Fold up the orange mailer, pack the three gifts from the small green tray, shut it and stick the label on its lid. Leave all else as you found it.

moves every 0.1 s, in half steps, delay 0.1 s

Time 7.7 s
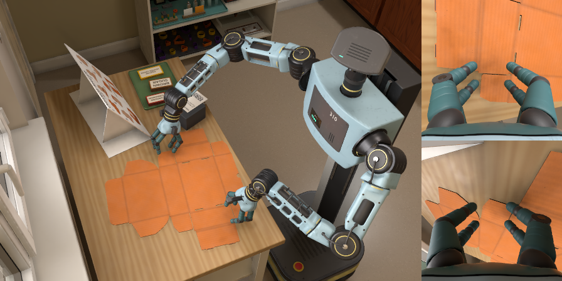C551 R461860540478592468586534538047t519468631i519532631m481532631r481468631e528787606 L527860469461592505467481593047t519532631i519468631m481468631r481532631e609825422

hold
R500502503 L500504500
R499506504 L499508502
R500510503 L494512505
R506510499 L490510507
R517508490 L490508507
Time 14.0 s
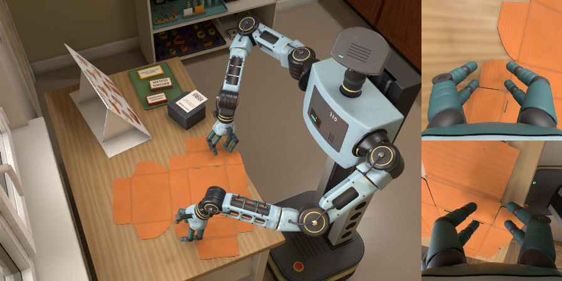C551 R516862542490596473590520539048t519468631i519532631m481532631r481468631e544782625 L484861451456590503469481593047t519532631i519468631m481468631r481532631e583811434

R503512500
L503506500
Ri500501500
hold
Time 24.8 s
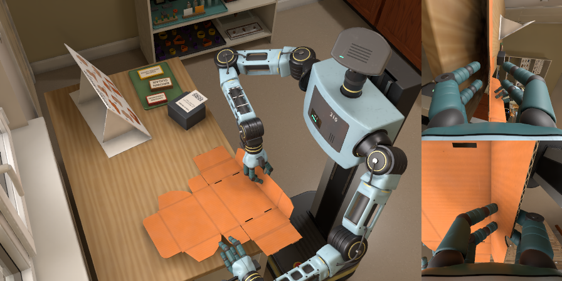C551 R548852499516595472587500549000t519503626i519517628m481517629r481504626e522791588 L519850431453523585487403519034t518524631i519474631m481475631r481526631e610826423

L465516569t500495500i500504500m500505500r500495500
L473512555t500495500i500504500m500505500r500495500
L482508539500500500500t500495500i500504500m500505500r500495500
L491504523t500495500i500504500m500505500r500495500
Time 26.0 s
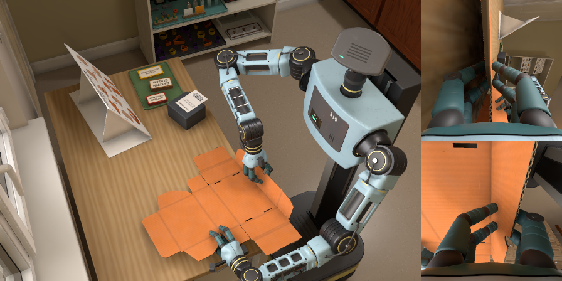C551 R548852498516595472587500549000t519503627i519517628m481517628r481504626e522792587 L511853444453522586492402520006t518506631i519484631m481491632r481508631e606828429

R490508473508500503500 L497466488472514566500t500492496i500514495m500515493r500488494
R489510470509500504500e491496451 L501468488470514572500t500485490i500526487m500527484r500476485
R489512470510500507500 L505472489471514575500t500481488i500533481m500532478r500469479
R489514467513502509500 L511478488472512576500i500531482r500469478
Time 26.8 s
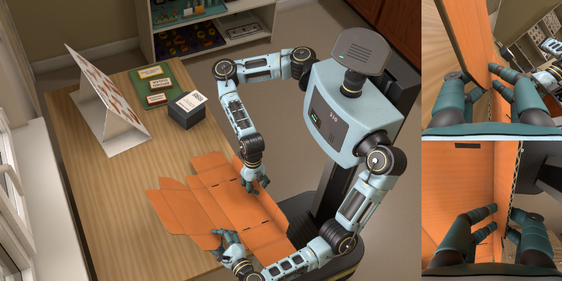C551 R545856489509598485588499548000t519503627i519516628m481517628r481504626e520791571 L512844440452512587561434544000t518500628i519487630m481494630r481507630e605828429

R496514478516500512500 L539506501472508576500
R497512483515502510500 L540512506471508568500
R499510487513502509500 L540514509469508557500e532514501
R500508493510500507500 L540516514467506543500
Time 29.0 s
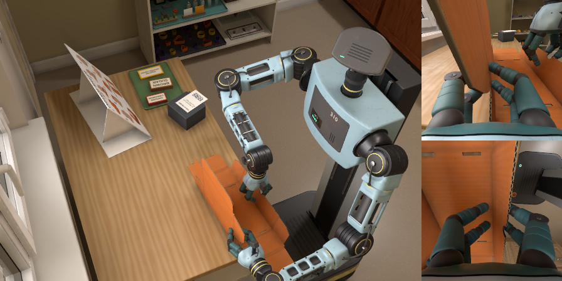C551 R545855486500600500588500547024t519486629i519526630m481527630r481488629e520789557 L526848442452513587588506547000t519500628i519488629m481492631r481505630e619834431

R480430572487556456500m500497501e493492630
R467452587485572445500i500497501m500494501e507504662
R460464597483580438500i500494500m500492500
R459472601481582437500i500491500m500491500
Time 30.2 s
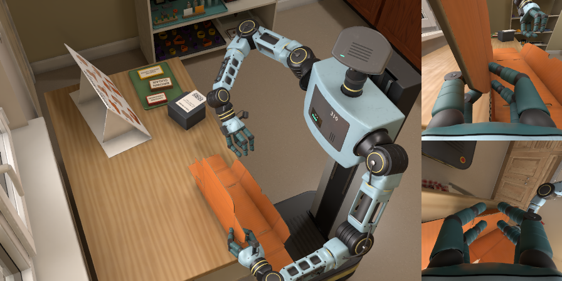C551 R538844527546563438549423459018t519483631i519517631m481517631r481483631e545785625 L526848442452513587588507547000t519500627i519488629m481492631r481505630e619834430

R502520538494530478500
hold
R500502503500504497500
hold
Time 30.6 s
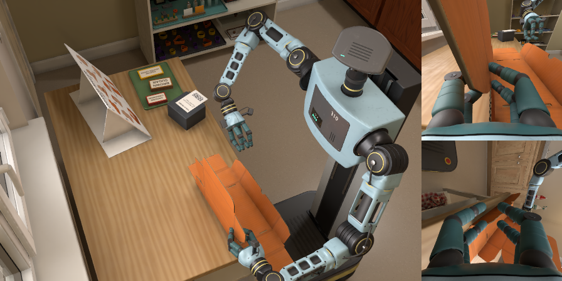C551 R538848535540553425525415454018t519483631i519517631m481517631r481483631e553781631 L526848442452513587588507547000t519500627i519488629m481492631r481505630e619834430

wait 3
R500500497
hold
hold
R498500499
hold
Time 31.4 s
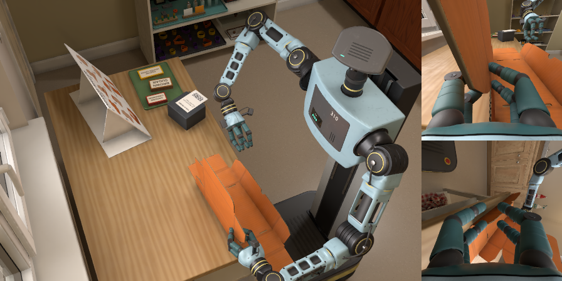C551 R538848535540553425525415453018t519483631i519517631m481517631r481483631e553781631 L526848442452513587588507547000t519500627i519488629m481492631r481505630e619834430

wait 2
R504522491
R507544480499498502500 L505514503
R501562468497498508500 L507514505
R490564456493498517500 L507512505
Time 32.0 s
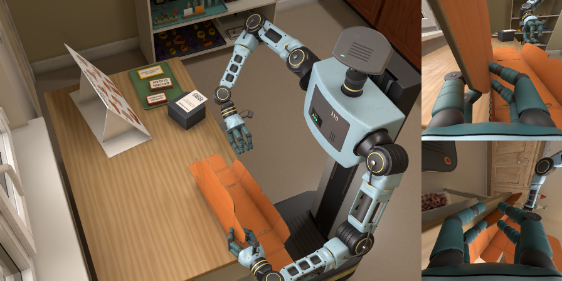C551 R538852533540552425525415454018t519483631i519517631m481517631r481483631e551782630 L526848442452513587588507547000t519500627i519488629m481492631r481505630e619834431

R472544446485500531500 L508512506
R461520438479500544500
R471500427476500547500
R491494420479502539500e477524476
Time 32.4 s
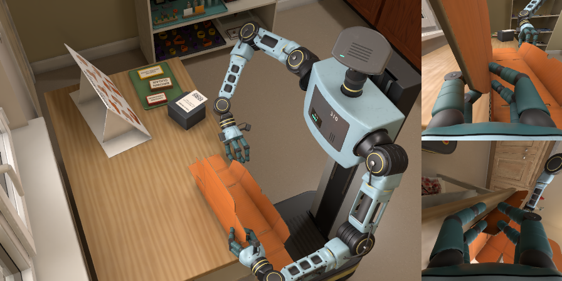C551 R534859524532552421540417462018t519483631i519517631m481517631r481483631e547789626 L527848443452513587588507547000t519500627i519488629m481492631r481505630e620835431

R517494411e469524468
R531496409497502505500
R535498407509500484500
R531500409518500468500
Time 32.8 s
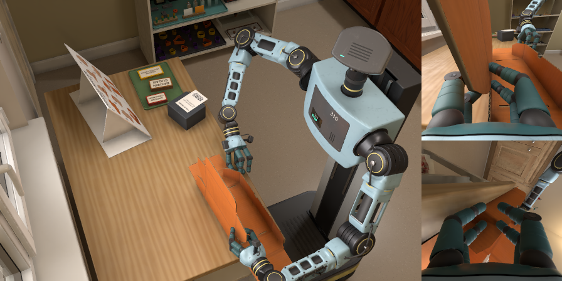C551 R536858511525550417549420467018t519483631i519517631m481515630r481482631e543793621 L527848442452514587588507547000t519501627i519488629m481491631r481503629e620835431

R524502421519498467500 Lt500484491i500528483m500536476r500476482
R514502446513498475500m500506503 L500504514499502494500r500481486
R499502487504498491500m500511505 L502504521
R483502527499498502500m500516507 L503504524
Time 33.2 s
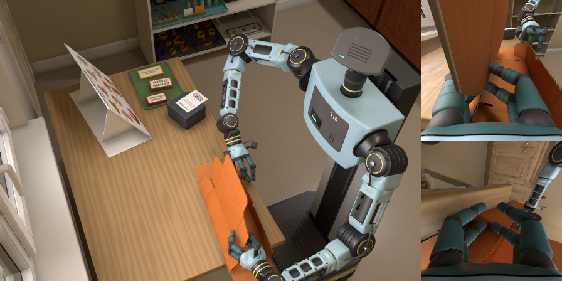C551 R539858502533552422536416459018t519483631i519517631m481507626r481482630e536796613 L527849440451514586587508548000t517501627i519489629m481481633r481495625e621834430

R463500569m500508503r500502501
R444498598499498504500m500501500r500503501
R414498596514498500500m500498499r500503501 Lm500540476r500480484
R386496576530500499500m500497499e490470500
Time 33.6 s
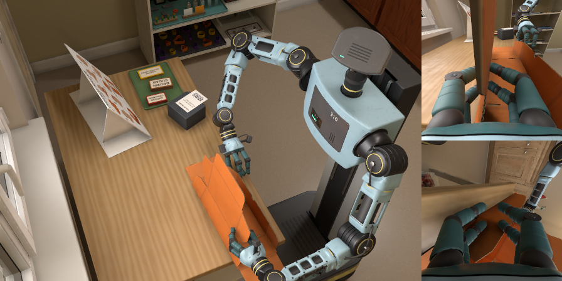C551 R533858512532553421538417459018t519483631i519517631m481519632r481483631e539794618 L527849443452515587588507547000t518502628i519489629m481485633r481498627e621835431

R356496542547502499500r500500499
R337498518555504502500r500499499
R328498492551506505500m500499500 Lm500539477r500478483
R329498474541504505500
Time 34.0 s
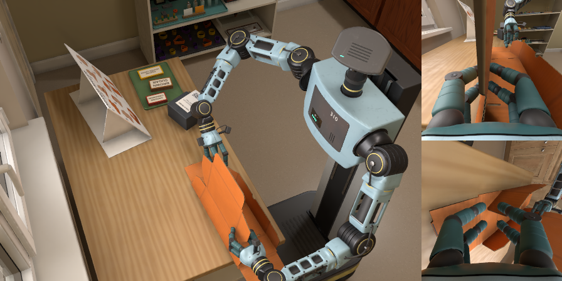C551 R510858520532570436538428441018t519483631i519517631m481517631r481483631e535791615 L527849443452515587588507547000t518502628i519489629m481485633r481498627e621835431

R343498454525504503500e429508365
R364498442
R405498434501502498500
R448500436492502497500m500501500
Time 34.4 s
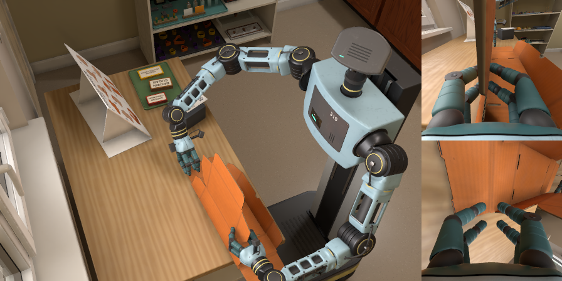C551 R486858512531578445538437432018t519483631i519517631m481517631r481483631e524792595 L527849443452515587588507547000t518502628i519489629m481485633r481498627e621835431

R497502449487502493500
R533502467485502494500 Lt500483490i500528484m500538477r500478482
R561502497489502495500
R581500521492502497500
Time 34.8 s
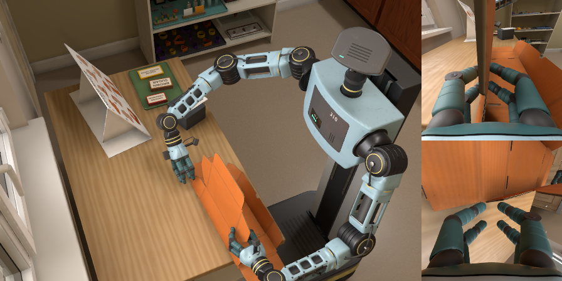C551 R485859504533573440535432436018t519483631i519517631m481517631r481483631e522795584 L527849443452515587588507547000t518502628i519489629m481485633r481498627e621835431

R593500535493500495500e528492589
R600502532487500493500e531494584
R601506513478498486500
R597508488467500481500
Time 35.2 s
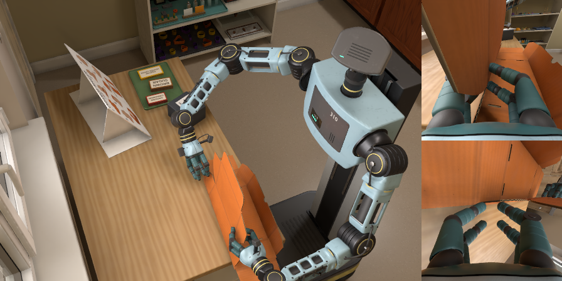C551 R499859509534569436533428439017t519483631i519517631m481517631r481483631e526795598 L527849443453514587588507547000t518501627i519489630m481485633r481497626e621835431

R584508459467500481500
R567504435473504486500 Li501530482
R546502415484508491500
R526500405493514495500i500502501
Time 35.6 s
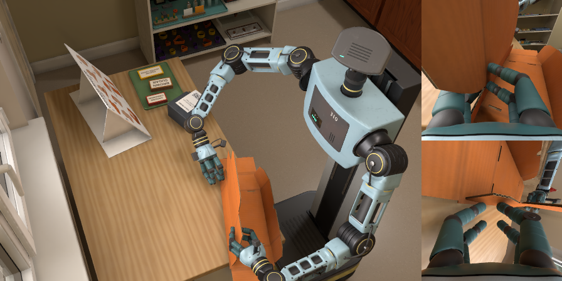C551 R512859502539555426526416452016t519483631i519515630m481517631r481483631e530799602 L527849443453514587588507546000t518500627i519488630m481485633r481497626e621835431

R511502409498518499500e482512453
R500500421500518500500i500505502e483504456
R495500452i500502501 Li500530481m500540474r500481486
R490500490500504500500
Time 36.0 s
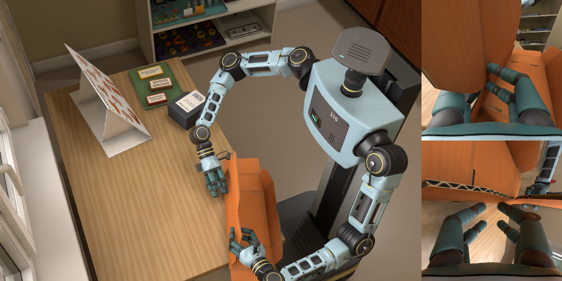C551 R514860488533553422520415451018t518483631i519517631m481517631r481483631e528802596 L527848443454514587589507546000t518499627i519487630m481485633r481497625e620835431

R476500544500492500500
R465500583499484502500
R459500601499482502500
R463498596500484500500
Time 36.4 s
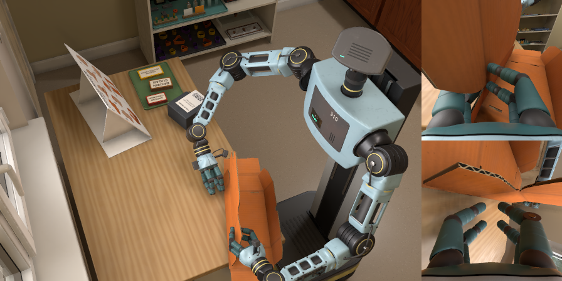C551 R510860495536553423522415452019t519483631i519518632m481517631r481483631e528802596 L527848443453514587589507546000t518499627i519487630m481486633r481497625e620835431

R474498567
R486498537500494500500
R496500512
hold
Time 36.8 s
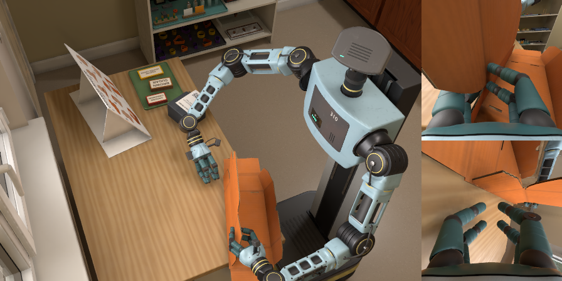C551 R506859505540553425525415454018t519483631i519518632m481517631r481483631e530801600 L527848443453514587588507546000t518499627i519487630m481486633r481497625e620835431

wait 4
R502500501
hold
hold
R504498532506508502500e508480530
R512494563512516504500e523462564
R532492589519528504500e543444597
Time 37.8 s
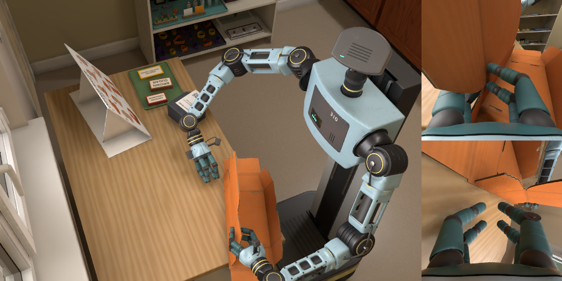C551 R506860508539554425525416452018t519483631i519518632m481517631r481483631e530801601 L527848443453514587589507546000t518499627i519487630m481486633r481497625e620835431

R560492592523532506500
R594496575525536506500
R621496547525536506500
R620496507524534505500
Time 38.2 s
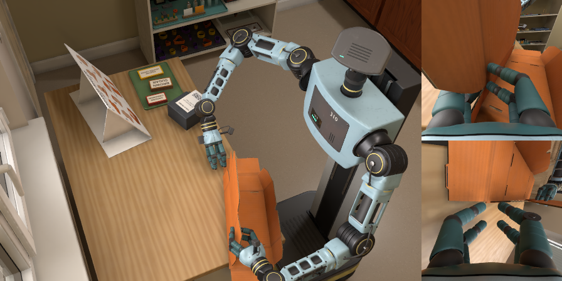C551 R516859522523565427518424437018t519483631i519518632m481517631r481483631e538791618 L527848443453514587588507546000t518499627i519487630m481486633r481497625e620835430

R604494471521532505500
R575496440516528504500
R549500425515526503500 L502508501
R526510433510520503500 L500504500
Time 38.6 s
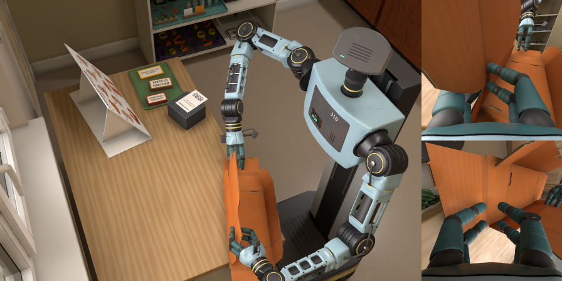C551 R531859518508574433508433426018t519483631i519518632m481517631r481483631e543787623 L527848443453514587588507546000t518499627i519487630m481486633r481497625e620835431

R508522451506510502500 L500500500
R483524476503496502500 L498500499
R459518492502484501500 L497498498
R440510501500474500500 L495500497m500538475
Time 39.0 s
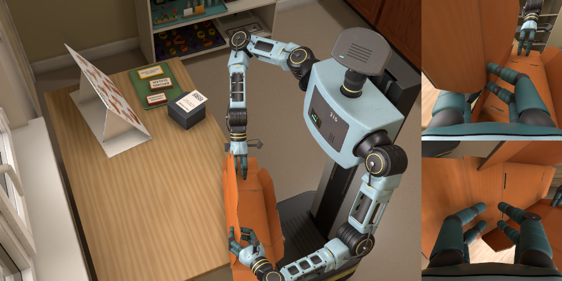C551 R532862510505577436505436424018t519483631i519518632m481517631r481483631e538792617 L527848443453514587588506546000t518499627i519487630m481486633r481498626e620835430

R427502502500468500500e474490471 L492500494
R422500498499464502500 L492500494
R419500496499464502500i500499500 L490500493
R419500489499464502500t500498501r500498501 L490500493
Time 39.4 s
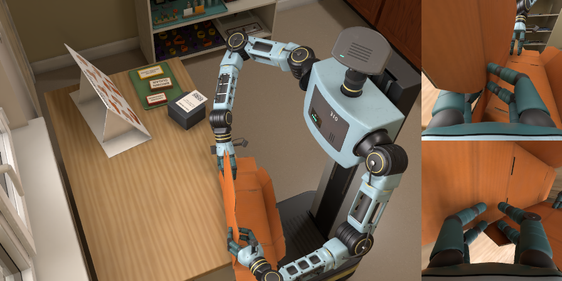C551 R521863510516577438519436425017t519484630i519518632m481518631r481484630e534791613 L525848442453515587588506547000t518499627i519487630m481487633r481498626e619834430

R423498487500466500500m500499500 L490500493i500531481m500536476
R432498485500468500500 L490500493497500498500
R443498486500474500500 L492500494495500497500
R464500492499484502500t500497501r500498501 L495502497491500496500
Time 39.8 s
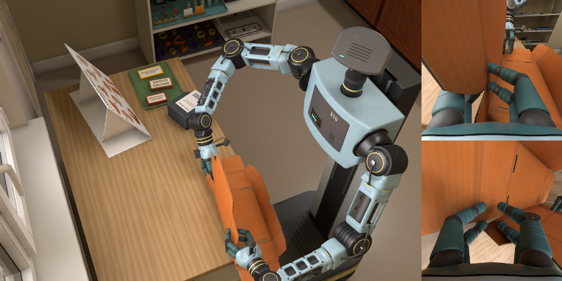C551 R509863508528577442532436431017t519484631i519517631m481517631r481484631e529794604 L524848441453516587588505547000t518499627i519487630m481488633r481499626e617833430

R482500494499492502500r500498501 L500504497487500493500
Rr500498501 L501504498486500492500m500535478r500477484
L503506500486500492500r500476482
hold
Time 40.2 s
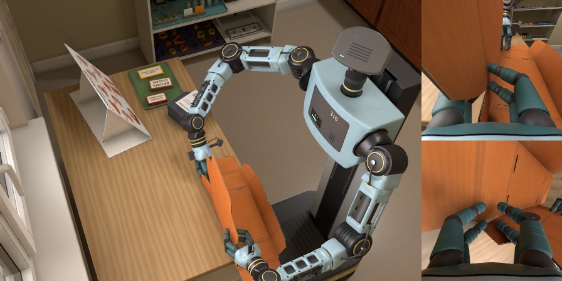C551 R505863508531576443536436433018t519483631i519517631m481517631r481483631e527795600 L523848441453522586588505547000t518499627i519487630m481488633r481500627e617832429

Lr500475481
hold
Rm500501500
Rr500498500
hold
R504498501 Lt500486492r500474480
R514492500500502500500
R530488489498512499500m500501501r500498501
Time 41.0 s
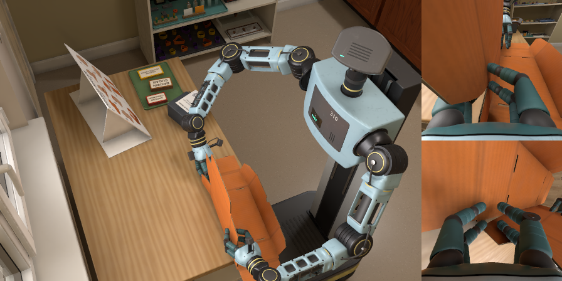C551 R505863508530577443537436433017t519483631i519517631m481517631r481483631e527795600 L523848441453524585588506547000t518499627i519487630m481488633r481500627e618832428

R544486465494526498500r500500501
R551488443490542497500t500501500r500501500e503492512
R552490427488550496500t500502499m500499499
R538492429486544495500m500499499
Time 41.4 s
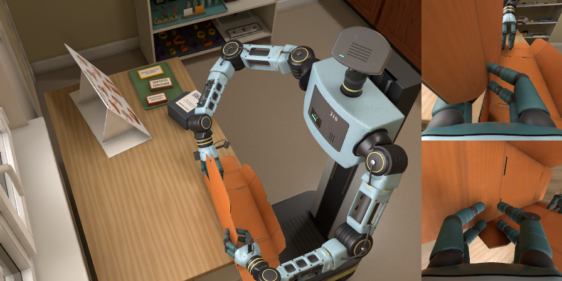C551 R511861504524575439528434430019t519481632i519517631m481518632r481482632e528794603 L523848441453524585588506547000t519499627i519487630m481489633r481500627e618832428

R511492444 Lm500534478r500474479
R481494462492506497500
R459498475497488500500
R450500481498478499500
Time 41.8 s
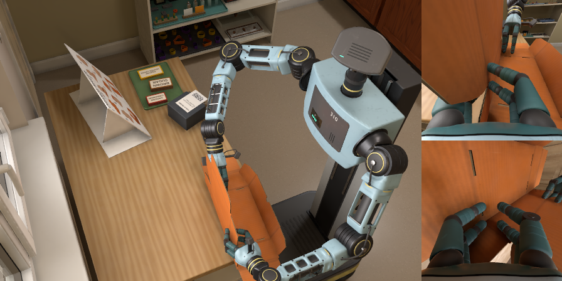C551 R514860494514571431514430430017t519483631i519517631m481517631r481482631e527794600 L523848441453524585588506547000t519499627i519487630m481488633r481500627e618833428

R447500484500472500500
R453500486500474500500m500501501 L502510501
R464498489500480500500 L502512501t500487492i500531482
R479498495m500502501 L502514501
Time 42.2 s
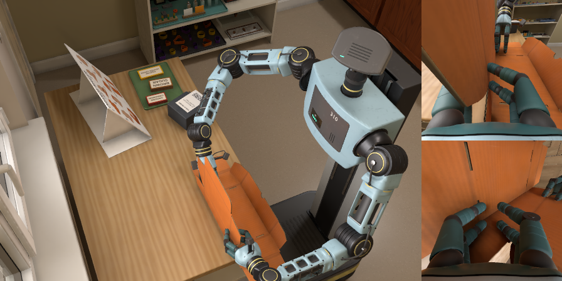C551 R506860491523571433523429433017t519483631i519517631m481516630r481482631e525798593 L523848441453524585588506547000t519499627i519486630m481488633r481501627e618833428

R493500503 L502518501
R501500526500498500500 L502520501i500531481m500536475r500477484
R508498557502496501500e510484544
R498496589508492503500
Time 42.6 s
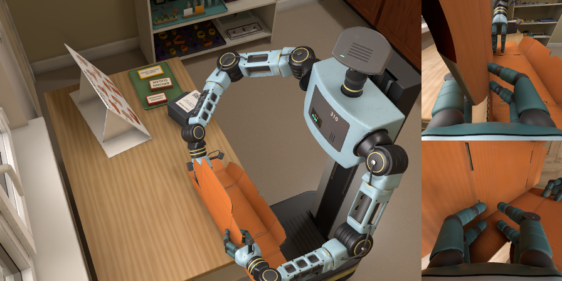C551 R504860491526571434526429434017t519483631i519517631m481517631r481482631e525798591 L523848441453523585588506547000t519499627i519486630m481489633r481501627e618832428

R477492614513486507500
R459490619515484506500m500499500
R452490611515484506500
R459492584514486505500
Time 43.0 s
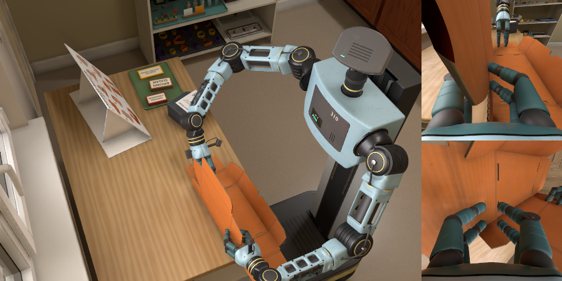C551 R502859508527575439532433433017t519483631i519517631m481518631r481482631e527795601 L523848441453524585588507547000t519499627i519486630m481489632r481502628e617833428

R475496551
hold
hold
hold
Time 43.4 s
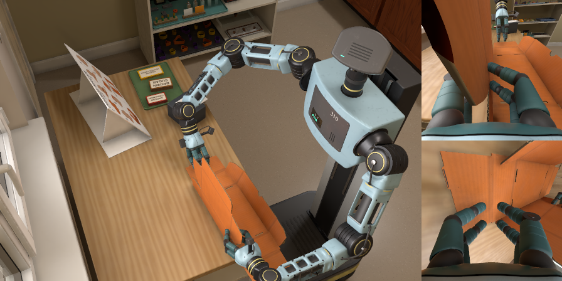C551 R497858519529578445537438431017t519483631i519517631m481517631r481482631e528793604 L523848441453524585588507547000t519499627i519486630m481489632r481502628e617833428

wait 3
R500500497
R498500496
hold
hold
R500500497
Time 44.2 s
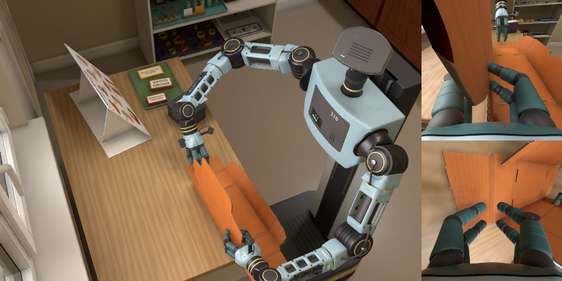C551 R496858519529579445537438431017t519483631i519517631m481517631r481482631e528793603 L523848441453524585588507547000t519499627i519486630m481489632r481502628e617833428

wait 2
R473500486
R444500472500502500500e476504448
R412500454500506500500e466506417
R400500443500510500500
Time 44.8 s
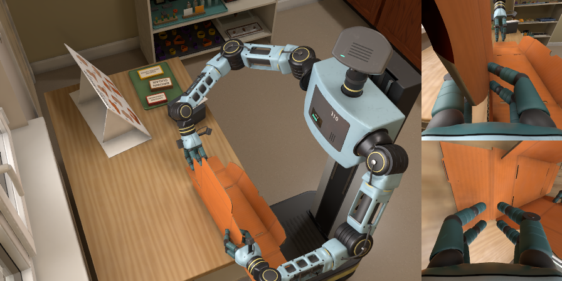C551 R493858517529578445537438431017t519483631i519517631m481517631r481482631e527793600 L523848441453524585588507547000t519499627i519487630m481489632r481502628e617833428

R417500438497516498500
R445502436492516497500
R488504445486510495500
R521504456484502496500
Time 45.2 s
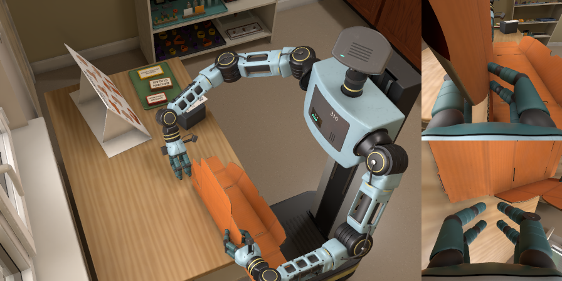C551 R479858508527577442532436430017t519483631i519517631m481517631r481482631e522795585 L523848441453524585588507547000t519499627i519486630m481489632r481502628e617832428

R550504485486492495500
R566502511492488497500
R576502528497488498500
R581500531497492498500e521490574
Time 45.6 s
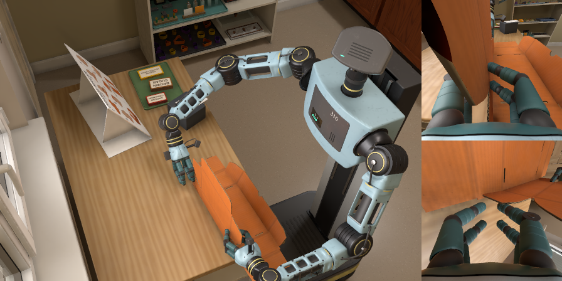C551 R485859503530572437531430435017t519483631i519517631m481517631r481482631e523798587 L523848441453524585588507547000t519499627i519486630m481489632r481502628e617832428

R585502522489496495500
R585504509481498489500i500500499
R581508489472498485500
R574508472468498482500
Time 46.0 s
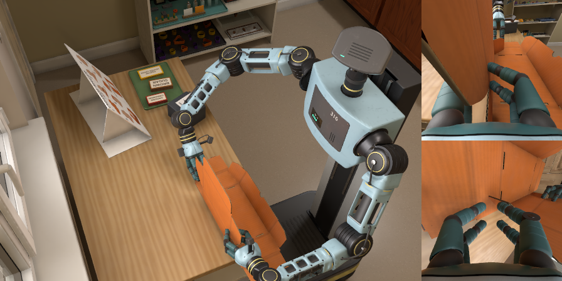C551 R498859508533568435532427439017t519483631i519516631m481517631r481482631e527797598 L523848441453524585588507547000t519499627i519486630m481489632r481502628e617832428

R563506449472500485500i500502500
R549504435481504489500m500501500
R532502422489508495500m500502500e494518471
R516502416497512498500
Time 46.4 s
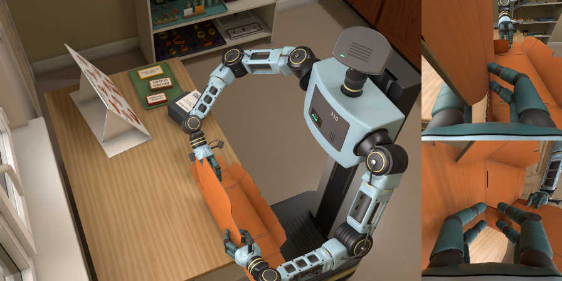C551 R509859501538554425525416452018t519483631i519517631m481515631r481482631e530803600 L523848441453524585588507547000t519499627i519486630m481489632r481502628e617832428

R503500416500516500500i500500501m500503501
R495500425500518500500m500504501
R493500448
R491500479
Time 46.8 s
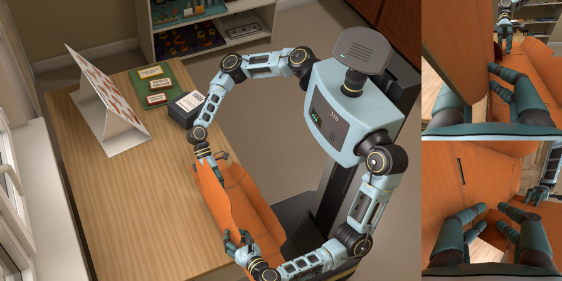C551 R511860488533553422520415451018t519483631i519517631m481516631r481482631e528804594 L523848441453524585588507547000t519499627i519486630m481489632r481502628e617832428

R481500523500496500500m500503501
R471500565500486503500
R463496599501478506500e509486536
R465492618498472513500m500499500e511478547
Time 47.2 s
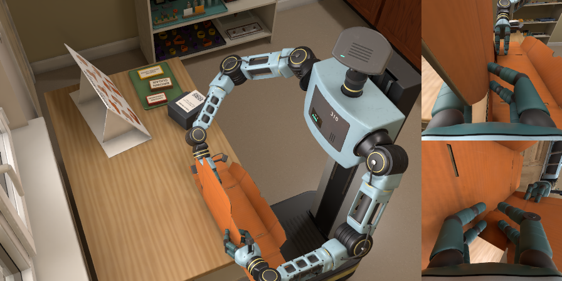C551 R509859489533553422520415451018t519483631i519517631m481519632r481482631e528805593 L523848441453524585588507547000t519499627i519486630m481489632r481502628e617832428

R480476616494462533500m500499500e514466559
R501462609490450555500m500498500
R524460596488442572500m500498499
R544466586486436581500
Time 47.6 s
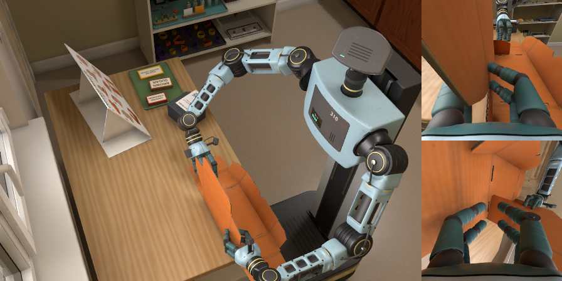C551 R505857507539556427541419459018t519483631i519517631m481518632r481482631e530800602 L523848441453524585588506547000t519499627i519486630m481489632r481502628e617832428

R559476579484434584500
R568480576484432584500
R575490571484432587500
R584498565485432586500
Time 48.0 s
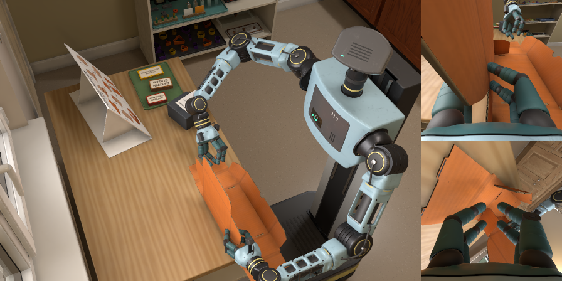C551 R512852521534567434583446488018t519483631i519517631m481517631r481482631e537793616 L523848441453524585588507547000t519499627i519486630m481489632r481502628e617832428

R595514556485434586500
R603526549485434583500
R600530539486440574500
R587528530487450562500
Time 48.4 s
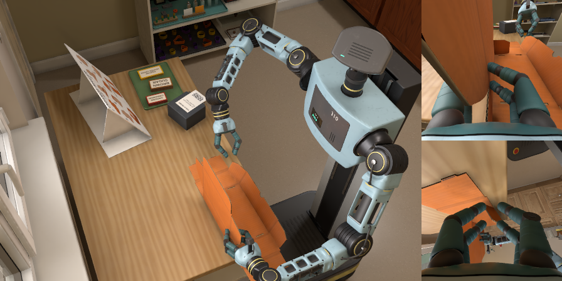C551 R526854532522576438597492524018t519483631i519517631m481517631r481482631e548784628 L523848441453524585588507547000t519499627i519486630m481489632r481502628e617832428

R558518519491468540500
R529510508495482521500
hold
R501500498
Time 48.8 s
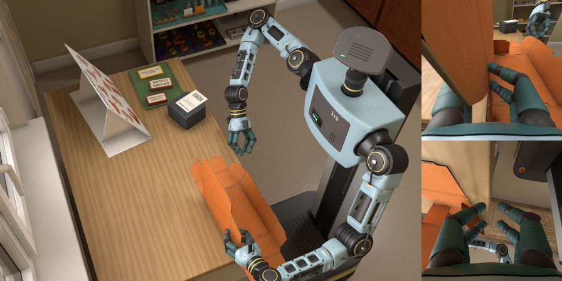C551 R537857536514577438587520545018t519483631i519517631m481517631r481482631e555778632 L523848441453524585588507547000t519499627i519487630m481489632r481502628e617832428

hold
hold
R508502496501504498500t500488500i500512499m500512500r500489499
R517506493500508500500t500483500i500517499m500517500r500484499
